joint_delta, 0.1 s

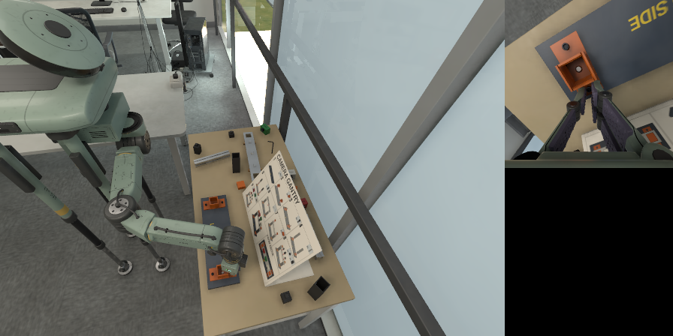R joints 89 92 -86 71 91 -95 5, 594 -507 38, 0 0 -100, 40 92 0, 8. Torso joints 618. Base. Camera 587 -794 939, 12 64 -76, 99 -14 4

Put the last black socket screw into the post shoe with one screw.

R501495508501491495716495
